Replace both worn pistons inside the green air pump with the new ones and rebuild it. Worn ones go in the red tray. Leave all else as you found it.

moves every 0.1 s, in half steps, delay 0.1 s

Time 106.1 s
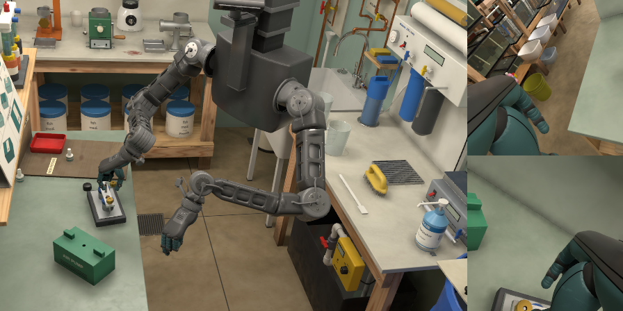C533 R424797635500600500401500487016t515525624i515569625m506543574r490540565e437764728 L486790559500600500554500584015t515475624i515431626m507457574r490460566e589756586

R498552498
R500558500
R500552500
R500532500
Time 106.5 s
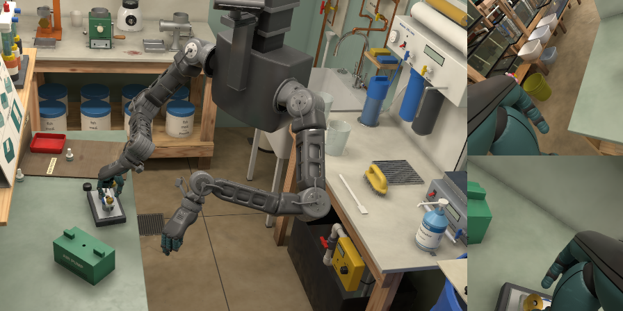C533 R423805635500600500401500487016t515525624i515569625m506543574r490540565e439766729 L486790559500600500554500584015t515475624i515431626m507457574r490460566e589756586

hold
hold
hold
Rt500504500i500495500
R500500500500498500500
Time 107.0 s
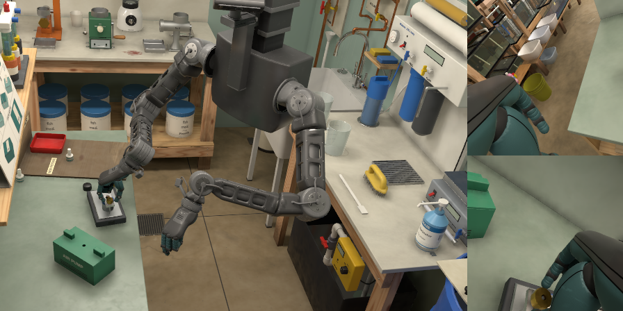C533 R423809635500600500401500487016t515525624i515569625m506543574r490540565e440766730 L486790559500600500554500584015t515475624i515431626m507457574r490460566e589756586

R500500502500496500500t500504500i500495500
R502500502500496500500t500504500i500495500
R502502502500496500500i500499500
R502502500500488500500t500501500
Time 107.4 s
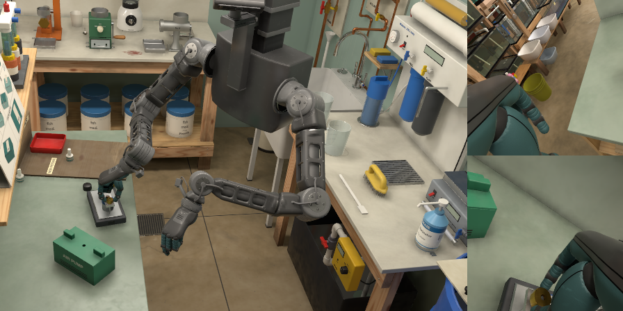C533 R423809635500600500401500485010t515529624i515565626m506543574r490540565e440766730 L486790559500600500554500584015t515475624i515431626m507457574r490460566e589756586

R502502500500454500500t500504499i501492498m500500499e471474539
R500502500500418498500t500511497i502485496m500500497r500500497
R500500502500400498500t501516495i503480494
R502500500500396498500m500500497r500500497
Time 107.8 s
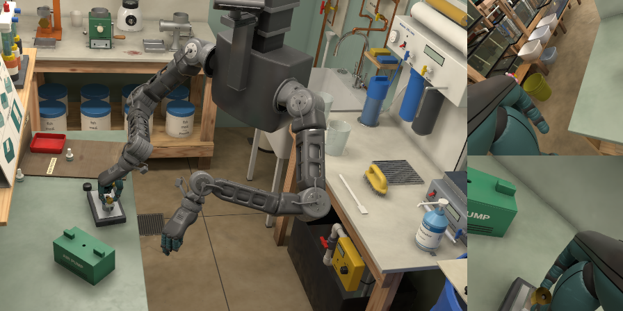C533 R423810635500600500411500454009t516530624i515564626m507543573r490540565e435761738 L486790559500600500554500584015t515475624i515431626m507457574r490460566e589756586

R504500501500396498500t501516495m500500497r500500497e449428547
R504500501498400498500m500500497
R502500500498410498500i503481494m500500497r500500497e457436510
R502500500498422498500
